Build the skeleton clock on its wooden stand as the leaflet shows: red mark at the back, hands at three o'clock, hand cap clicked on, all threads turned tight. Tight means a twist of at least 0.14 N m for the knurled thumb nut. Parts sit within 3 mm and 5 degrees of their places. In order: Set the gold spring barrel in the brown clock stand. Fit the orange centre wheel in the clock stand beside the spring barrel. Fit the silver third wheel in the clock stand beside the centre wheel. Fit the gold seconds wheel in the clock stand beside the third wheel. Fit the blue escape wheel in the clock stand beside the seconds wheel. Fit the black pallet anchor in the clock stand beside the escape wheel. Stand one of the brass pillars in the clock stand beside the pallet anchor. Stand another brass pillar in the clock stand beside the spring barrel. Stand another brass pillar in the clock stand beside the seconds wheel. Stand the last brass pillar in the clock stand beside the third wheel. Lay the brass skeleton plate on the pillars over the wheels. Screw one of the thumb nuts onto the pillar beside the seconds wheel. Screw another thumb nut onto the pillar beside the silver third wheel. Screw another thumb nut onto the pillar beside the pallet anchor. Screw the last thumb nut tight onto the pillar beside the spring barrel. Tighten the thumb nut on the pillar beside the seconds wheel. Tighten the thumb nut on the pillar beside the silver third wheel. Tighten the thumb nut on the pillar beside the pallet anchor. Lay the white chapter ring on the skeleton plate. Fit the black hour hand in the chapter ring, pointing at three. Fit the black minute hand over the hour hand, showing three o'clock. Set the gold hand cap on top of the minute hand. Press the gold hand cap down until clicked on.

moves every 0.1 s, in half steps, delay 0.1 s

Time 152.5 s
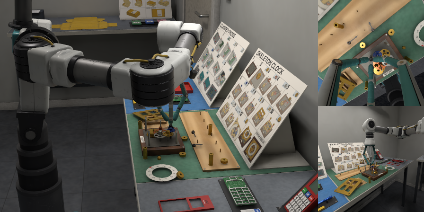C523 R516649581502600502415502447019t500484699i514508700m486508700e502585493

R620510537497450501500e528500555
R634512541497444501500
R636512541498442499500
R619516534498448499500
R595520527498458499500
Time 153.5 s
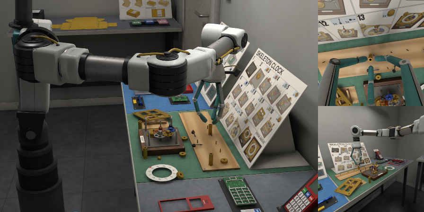C523 R550654590500600500449500414024t500482699i516509700m484509700e510586511

hold
hold
hold
R498510503
R497522505
R497532505
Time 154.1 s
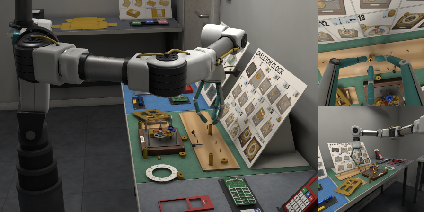C523 R550655590500600500449500414024t500482699i516509700m484509700e510587511

R498532503
R496522502
hold
hold
hold
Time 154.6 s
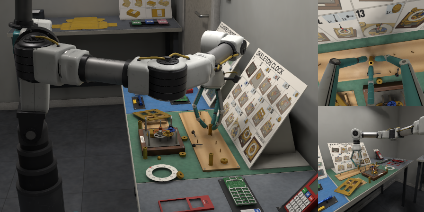C523 R550660591500600500449500414024t500482699i516509700m484509700e510589511

hold
R499498502t500502500i497498500m503498500
R500498500498500499500t500504500i495497500m505497500
Rt500504500m505497500
Rt500504501i495497500m505497500
Rt500504501i495497500m505497500
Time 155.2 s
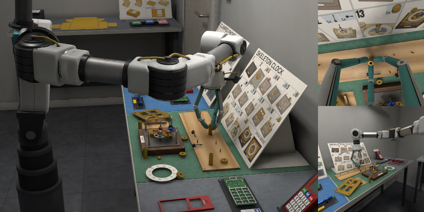C523 R550660590500600500449500414013t500486699i511506700m490506700e510589511

Rt500505500i495497500m505497500
Rt500503499i498499499m503499499
Rt500506497i493496496m508496496
Rt500506497i492495496m509495496
Rm508495497
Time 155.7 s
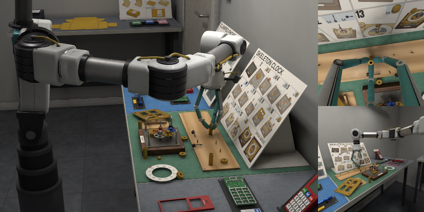C523 R550660590500600500449500414008t500488699i509505699m492505700e510589511

Rm507495497
hold
R498494503
R499480502
R493464503
R470446502
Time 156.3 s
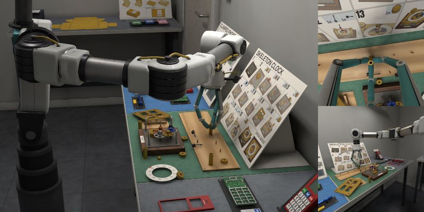C523 R550659590500600500449500414008t500488699i509505699m492505700e510588511

R438434502
R398430504498498499500
R371432505498496499500
R360438505e488472471
R362446504498496499500e490472476
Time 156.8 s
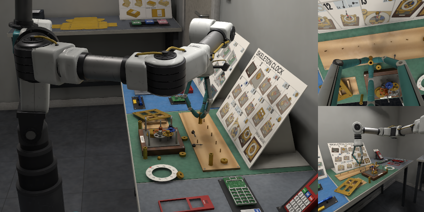C523 R535647591501600499450500413008t500488699i509505699m492505700e508583506

R382460503497496501500
R410472502
R441484501
hold
hold
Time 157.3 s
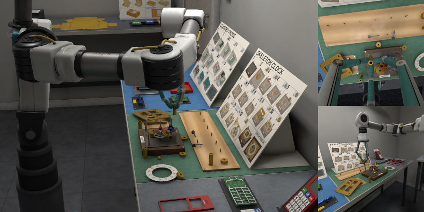C523 R517641591502600498452500412008t500488699i509505699m492505700e508579505

R493498503
R496498502
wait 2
R498500503
R498502503
R498506503
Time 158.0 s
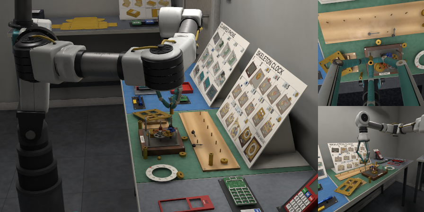C523 R516641591501600498452499412008t500488699i509505699m492505700e508579505

R496506502
R497506501
R497504501
R497504501
R498504503
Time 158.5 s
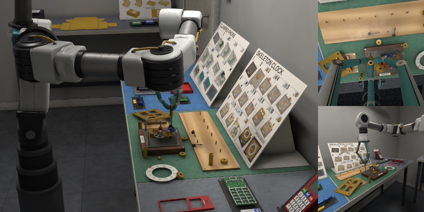C523 R516642591501600498452499412008t500488699i509505699m492505700e508580505

R498506503
R498510503
R497512501
R497512501t500505499i493495498m507494497
R497512501501500498500
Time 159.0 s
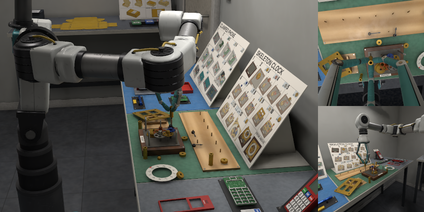C523 R515644591501600498452499412008t500488699i509505699m492505700e508581505

R499512502
R499514502
R499514502
R497514501
R497514501
